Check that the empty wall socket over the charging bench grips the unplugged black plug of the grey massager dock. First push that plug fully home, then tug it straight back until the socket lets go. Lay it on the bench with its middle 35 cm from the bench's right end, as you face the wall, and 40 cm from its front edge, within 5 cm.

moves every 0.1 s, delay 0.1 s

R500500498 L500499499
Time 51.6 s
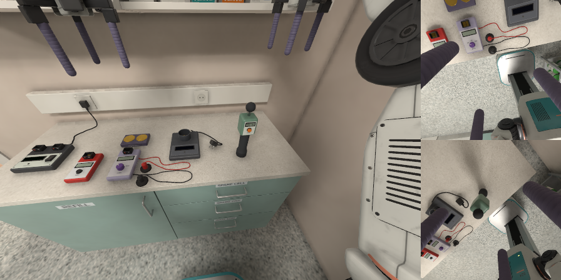C541 R561521381500600500599500512116e564505295 L427525348500600500599500512116e403501260

L504504499500499500500
L510512500499497500496
L517519502498494500500
L522525504497493500497
L527531505497492500500e505505513
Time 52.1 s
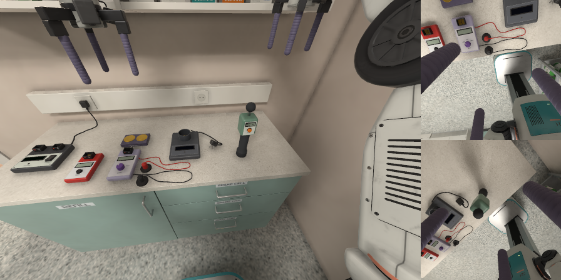C541 R561521381500600500599500512116e563505295 L434534349500600497598501520109e405501262

L530536505497490500496e506506515
L531537505497489499500e509505516
L532537506497490499497e512505517
L532537506497490499500e514505518
L532538505497489499496e515506519
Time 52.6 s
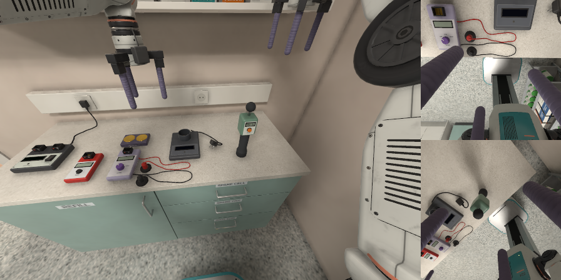C541 R561520381500600500599500512116e563505295 L451555353502600490592502538102e410503270

L531537505497489499500e515507520
L531537506497490499497e517509522
L532537506497490499500e519510522
L532537506497490499496e520511523
L531536508496489499500e521514525
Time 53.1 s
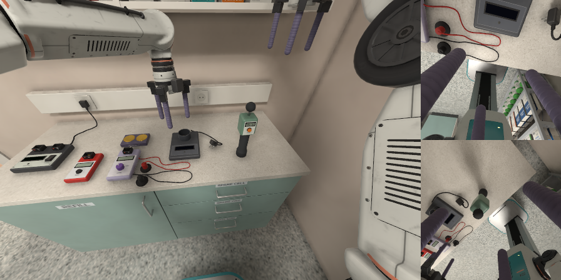C541 R561521381500600500599500512116e563505295 L469576357505599484583505556091e420507280

L531535511496488499497e524517526
L531535514497488499500e526520527
L531534518497487500496e527525529
L530531522496486500500
L529530525496486499497
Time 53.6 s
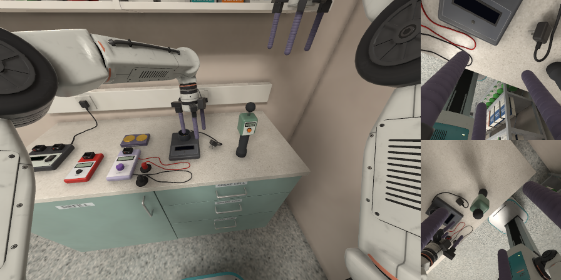C541 R561521381500600500599500512116e563505295 L485594365509597478569510572084e431515291

L528527526496487499500
L526524526496487499500
L523521524497488499496
L519518520498490499500
L514514516498492499497
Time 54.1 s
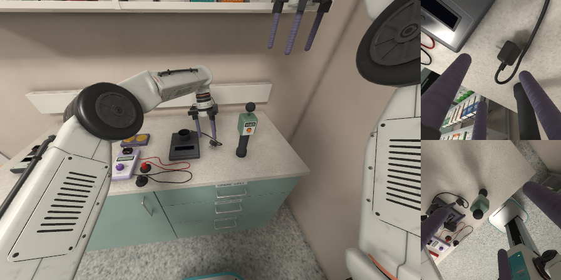C541 R561521381500600500599500512116e563504294 L500609380516595472548517586077e451541307

L509509511499494499500
L505505506500496500500
hold
hold
hold
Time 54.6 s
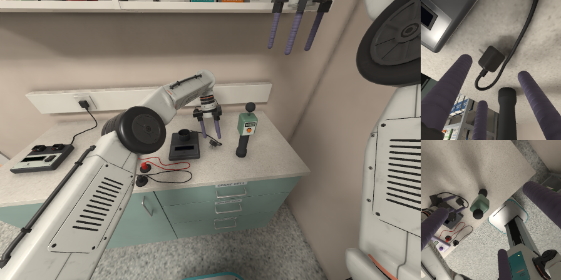C541 R561521381500600500599500512116e563504294 L503612384518594472543518589074e456550310

hold
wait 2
L499499496
L498499495
hold
hold
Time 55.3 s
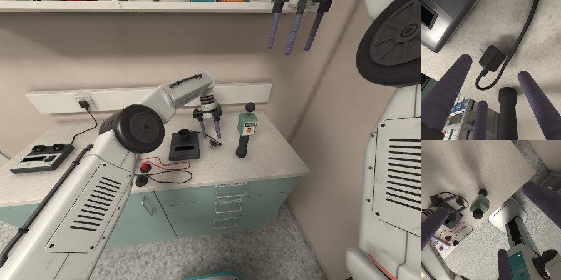C541 R561521381500600500599500512116e563504294 L503612384518594472543518589074e455548310

hold
hold
Le498509503
hold
Le495511504
hold
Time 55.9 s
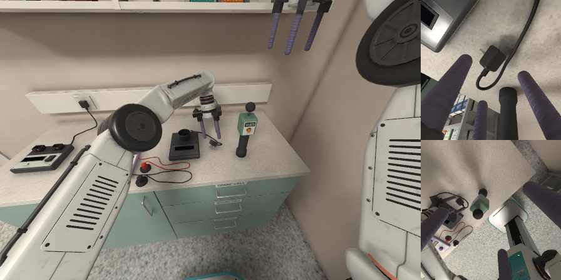C541 R561521381500600500599500512116e563504294 L503612384518594472543518589074e453549310

Le496512504
hold
Le497514504
hold
L498499498e499513503
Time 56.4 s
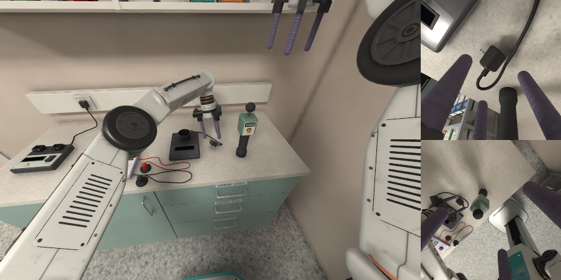C541 R561521381500600500599500512116e563504294 L503612384518594472543518589074e449553312

Le499513503
hold
Le501512503
hold
Le503513503
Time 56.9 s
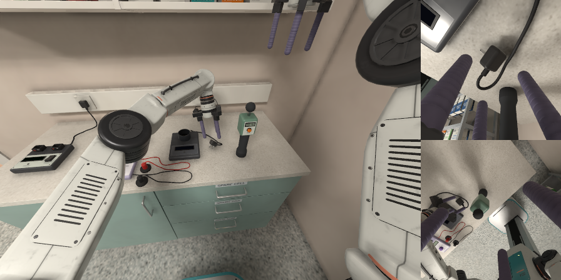C541 R561521381500600500599500512116e563504294 L503612384518594472543518589074e447557313

hold
Le502511501
hold
hold
hold
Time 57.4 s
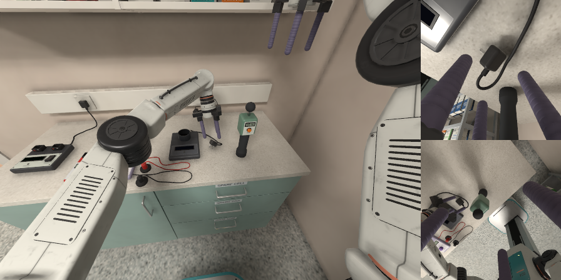C541 R561521381500600500599500512116e563504294 L503612384518594472543518589074e446560314

L500507498
L501515499500499500500
L501520500
L500519500500499500494
L501514499
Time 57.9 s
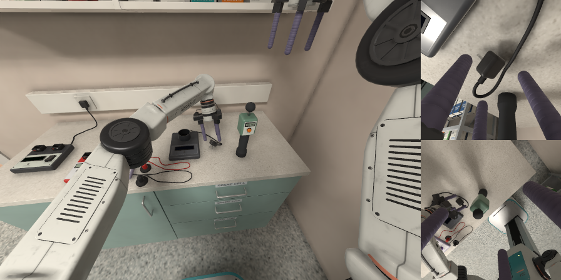C541 R561521381500600500599500512116e563504294 L504619384518594472542519589074e447563314

L500506499
L499502498
hold
hold
L499499498500500500460
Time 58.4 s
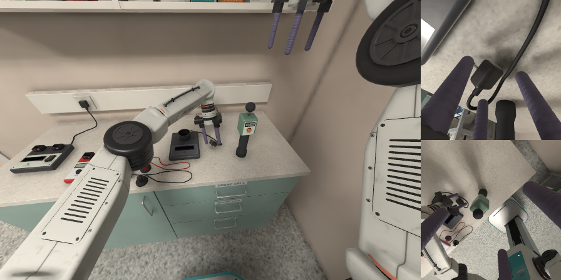C541 R561520381500600500599500512116e563504294 L504622385519594472541519589068e447564315

L499499498500500500460
L499499498500500500460
L499499498500500500490
L499499498501500500490
L499499497501500500490
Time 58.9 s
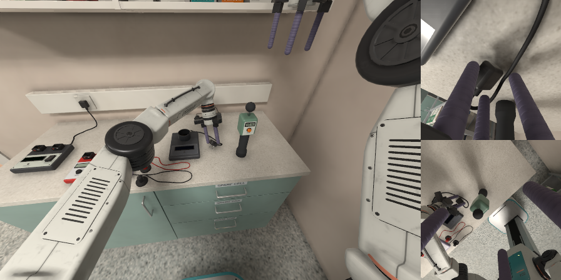C541 R561521381500600500599500512116e563504294 L504622385518594472541519589049e447565315

hold
hold
hold
hold
L499498499503500497500e489504502
L498496498506501495500
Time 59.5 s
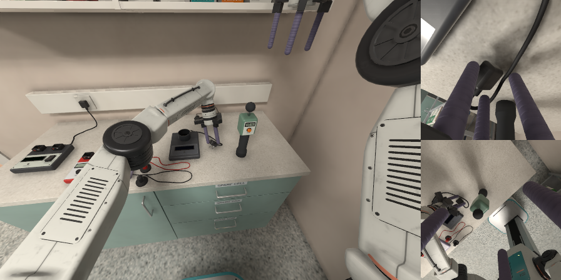C541 R561521381500600500599500512116e563504294 L504622385520594474542516590049e443564315

L497494498509502493500
L498493498511502492500
L498493498512502491500
L498494497513503490500
L498495498514504489500
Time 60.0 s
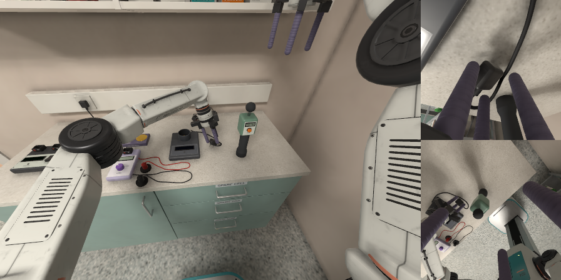C541 R561521381500600500599500512116e563504294 L504620384533594493546491588049e420561312

L498496498514503489500e461512492
L498497498514503489500e463516491
L498498498514503490500
L498499498514503490500
L499500498514503490500
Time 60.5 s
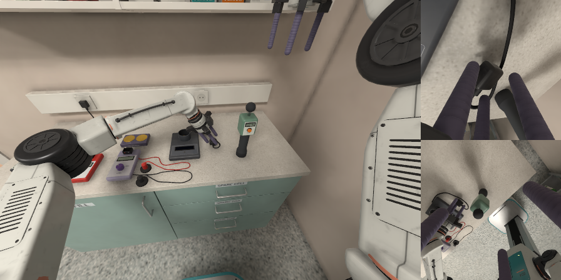C541 R561521381500600500599500512116e563504294 L503619384550585515546458578049e399567306

L498502498513503489500e474525489
L498503498513503489500
L498503498512503491500
L499502498510502493518
L500501498506501496500
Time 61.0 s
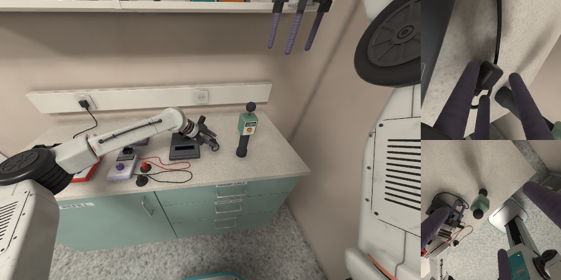C541 R561520381500600500599500512116e563505295 L503621383565570531541434564049e387578300

hold
hold
L500500499500500500504
L496495497
L489488494e493501495
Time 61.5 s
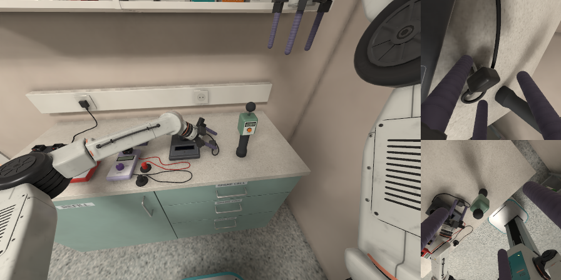C541 R561520381500600500599500512116e563505295 L502620383566568532540433562072e385578299

L488486493501501503500
L492490494503501508500
L497494497504501513500
L502498498505502516500
L504500499506502517500
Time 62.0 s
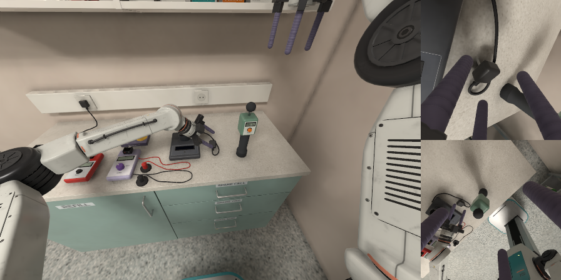C541 R561520381500600500599500512116e563505295 L499616381554577535553437557072e386570299

L503500499506502517500e521480511
L503499498505502517500
L503498499505502517500
L502498499506501517500e525483510
L502499499506501516500
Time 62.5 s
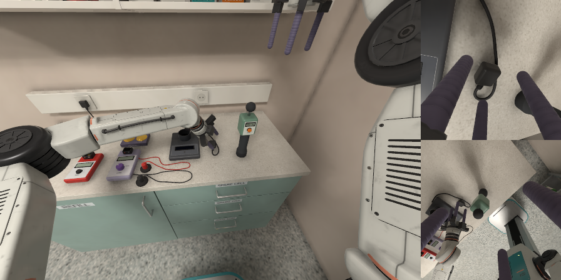C541 R561521381500600500599500512116e563505295 L500616381529586542573452549072e397558304

L502499499506502516500
L502497500506502516500
L502497500505501515500
L502498499504501512500
L501499499503501509500e515496504
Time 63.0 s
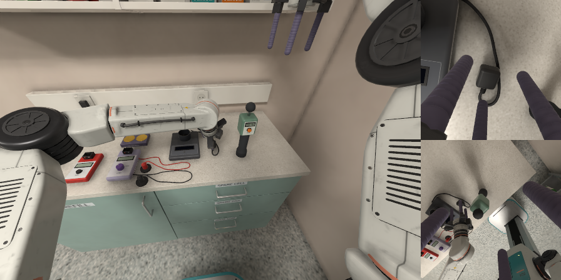C541 R561521381500600500599500512116e563505295 L501616381506587550585470542072e410549306

L500498499502500506500
L500499498501500503500
hold
hold
L499499499
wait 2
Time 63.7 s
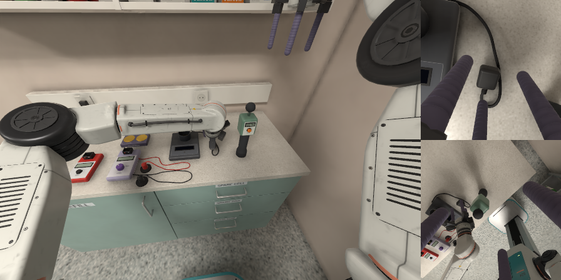C541 R561521381500600500599500512116e563504294 L502616381501586551587474542072e413548307

L500499500
hold
hold
L499500500500500500496
L499503502500497501500
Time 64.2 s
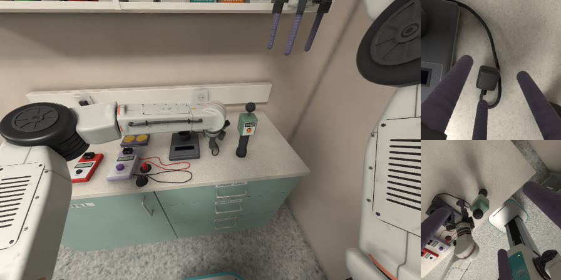C541 R561521381500600500599500512116e563504294 L502616382501586551587474542072e413548307

L498508505500495501500
L499512508500496501500
L498515509500497501494
L498511506e505512505
L499505503
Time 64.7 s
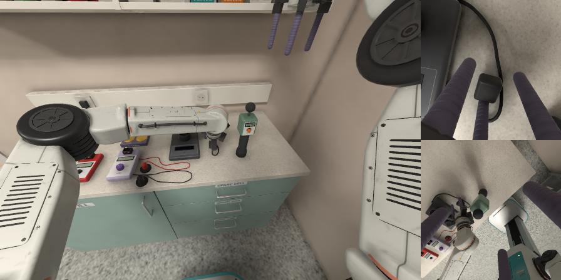C541 R561521381500600500599500512116e563505294 L501623386496586551585476547062e417551309

L499501501
hold
hold
L499499499500500500460
L499499499500500500460
L499499499500500500460
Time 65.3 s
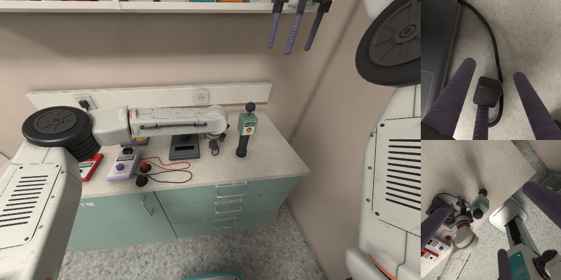C541 R561521381500600500599500512116e563505295 L501623387496586551585476547062e417551309

L499499499500500499460
L499499499500500499460
L499498499500500500490
L500498499500500500490
L500499499501500500490
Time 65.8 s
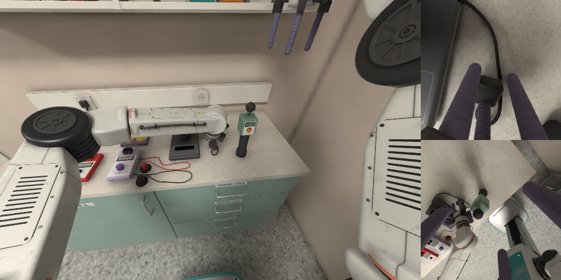C541 R561521381500600500599500512116e563505295 L501623387497586550585476547042e417551309

hold
hold
hold
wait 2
L498489500
L497478502
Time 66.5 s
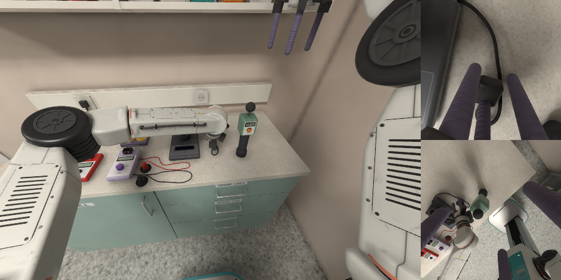C541 R561521381500600500599500512116e563505294 L501623387497586551585475547042e417550309

L496468503e499491497
L495461504e499490496
L493456508501500500500e501486495
L494453511504500501500e502486495
L495459516509499501500
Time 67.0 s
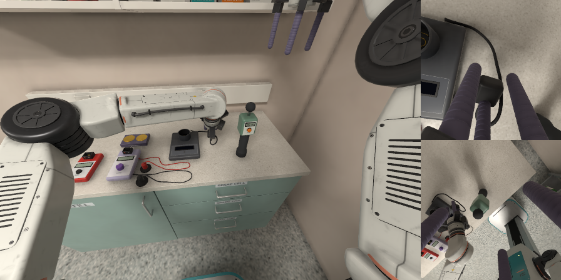C541 R561521381500600500599500512116e563504294 L498603390497585552585475547042e416543306

L495468521514498501500
L496481523517498501500
L497490522518499500500e498505502
L498494521518499500500e498510504
L497495521518499501500
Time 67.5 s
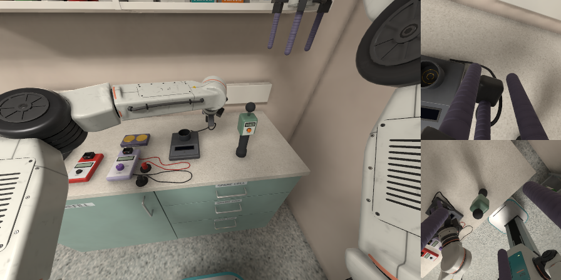C541 R561521381500600500599500512116e563505294 L497591402494568573584464541042e416541306

L498494520518499501500
L498494519518499500500
L498494519518499500500
L497494520518498501500e507514507
L497494519518498501500
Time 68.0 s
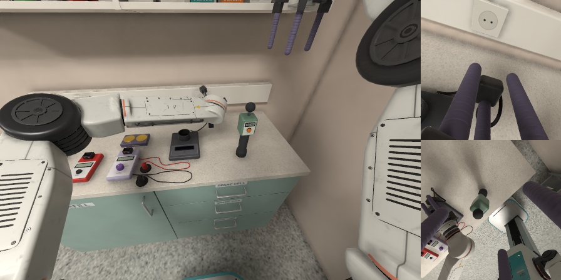C541 R561521381500600500599500512116e563505295 L496589414491541591583453529042e419545308

L498493519518499501500
L498493518518499501500
L498493519517499501500
L500497523516499501500
L501500529514499500500
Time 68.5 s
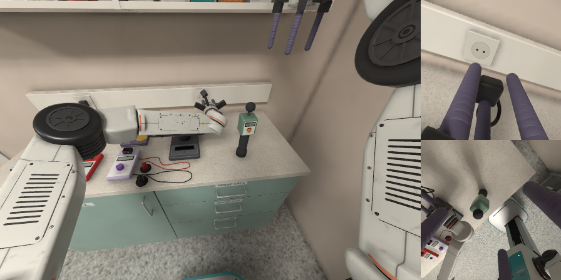C541 R561520381500600500599500512116e563505295 L495586426488510599584448516042e425552311

L503505529508499500500
L503508526503500500500
L502506518
L501503511
L499500504
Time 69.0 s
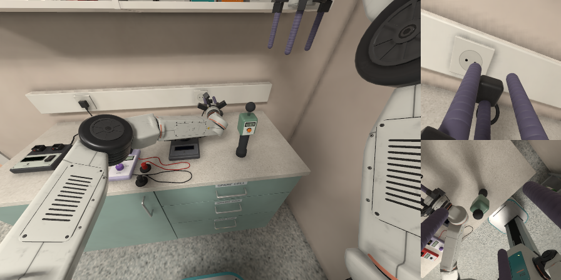C541 R561521381500600500599500512116e563504294 L497589440487499599584446511042e435560314

hold
L499499499
hold
hold
hold
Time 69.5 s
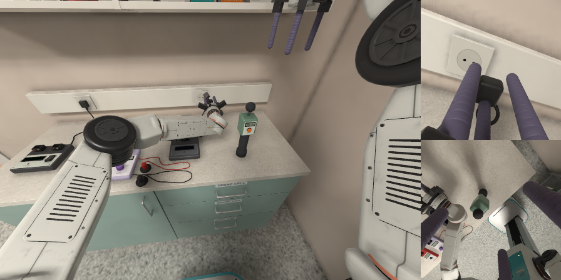C541 R561520381500600500599500512116e563505294 L497590441487500599584446511042e436560314

L493498500
L486498503
L479497505499501500500e487501500
L476497506
L478497508499501500500
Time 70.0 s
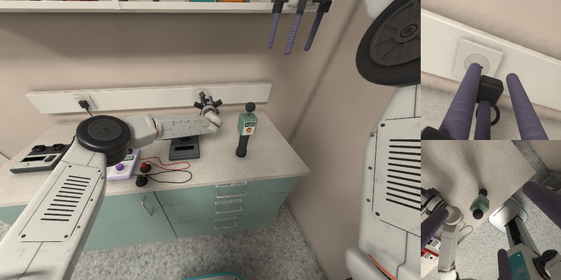C541 R561521381500600500599500512116e563504294 L489589444488501599584446511042e430560314

L484498508499501501500
L491498507
L496498505
L499498504
L499498503
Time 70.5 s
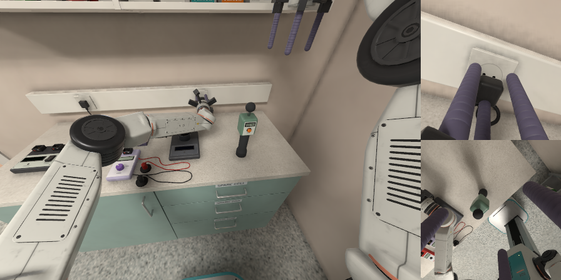C541 R561521381500600500599500512116e563504294 L485589448488502599584447511042e429559314

L499499502
L498498503
L498498503
L498498503
L498498503
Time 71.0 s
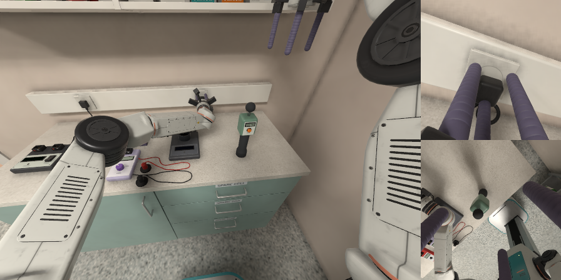C541 R561521381500600500599500512116e563504294 L485589450488502599584447511042e431560314

L499499503
L499499501
hold
hold
L498499502
L498499504
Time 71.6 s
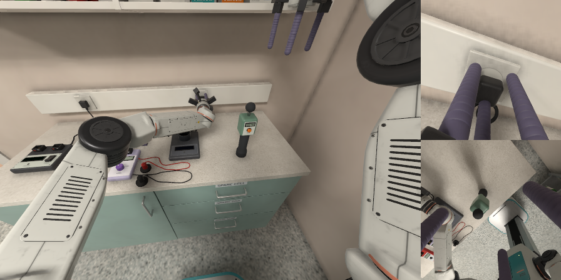C541 R561521381500600500599500512116e563504294 L485589452488502599584447511042e432561314

L498499506
L498499508
L497499509501501500500
L497499508
L497499509
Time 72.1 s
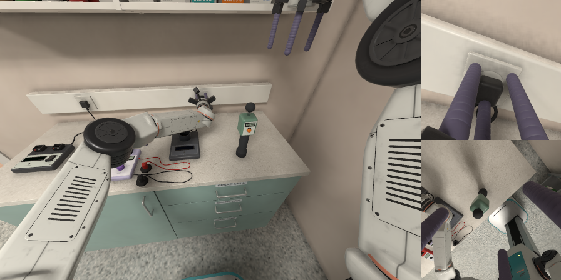C541 R561521381500600500599500512116e563505295 L485589455489502599584446510042e434562315

L497499511
hold
hold
hold
hold
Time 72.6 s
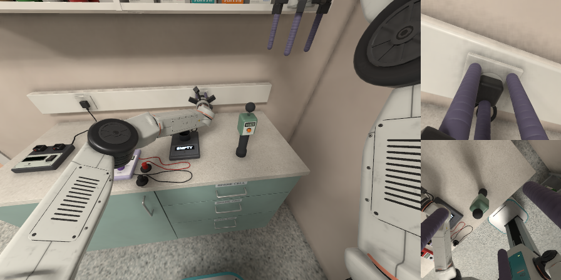C541 R561521381500600500599500512116e563505296 L484589456489503599584447511042e435563316

L498499504
L498499501
L499499498
L500499494
L500499491
L501499487
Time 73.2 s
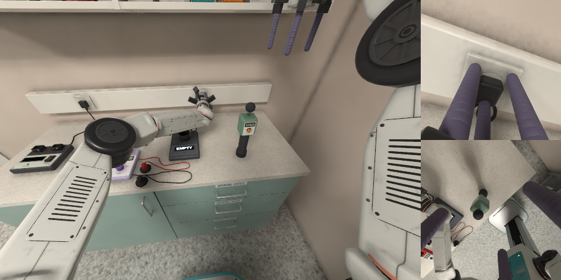C542 R561521381500600500599500512116e563504293 L484589454489502599584446510042e434561314

L501499482
L501498478
L501499479
L500499484
L501501490
